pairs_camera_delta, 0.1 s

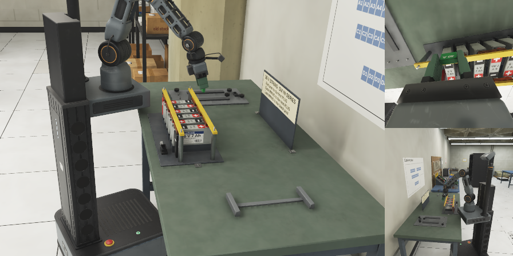R 43 -189 1716, 22 86 46, 20 42 -89, 35. Base. Camera 739, 4 -90 -42

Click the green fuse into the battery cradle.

position x=-24 y=+15 z=-45 rotation rx=-0.2 ry=-0.1 rz=+0.3 grip=-35 | base forward=+0 left=+0 turn_left=+0.0
